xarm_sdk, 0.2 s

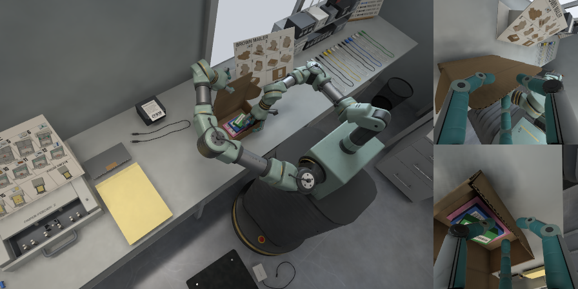R 418 57 81, 0 27 -96, -50 83 23, 44, tips 0 -30 147, 26 15 147, -26 15 147. L 571 143 310, 3 -70 -72, 48 -62 62, 44, tips 0 30 147, 26 -15 146, -26 -15 147. Base. Camera 37 757 1190, 31 -38 -87, -61 -78 12
right.set_servo_cartesian([417.9, 56.7, 80.6, 166.3, 8.0, -151.1])
right.set_gripper_position(262)
right.move_thumb(0.0, -29.8, 146.7)
right.move_index(26.0, 14.6, 146.8)
right.move_middle(-26.0, 15.1, 146.9)
left.set_servo_cartesian([570.6, 143.1, 309.6, 139.2, 18.2, 22.3])
left.set_gripper_position(265)
left.move_thumb(0.0, 29.9, 146.5)
left.move_index(26.3, -15.2, 146.4)
left.move_middle(-26.1, -15.2, 146.5)
base.move(0.0, 0.0, 0.0)

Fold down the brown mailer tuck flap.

right.set_servo_cartesian([413.7, 56.0, 75.9, 166.3, 8.0, -151.1])
right.set_gripper_position(260)
right.move_thumb(0.0, -29.4, 146.7)
right.move_index(25.6, 14.6, 146.7)
right.move_middle(-25.7, 14.5, 146.9)
left.set_servo_cartesian([568.4, 134.8, 303.2, 139.1, 18.0, 22.3])
left.set_gripper_position(239)
left.move_thumb(0.0, 25.9, 145.5)
left.move_index(21.3, -12.2, 144.9)
left.move_middle(-21.1, -12.2, 145.0)
base.move(0.0, -0.2, 0.0)
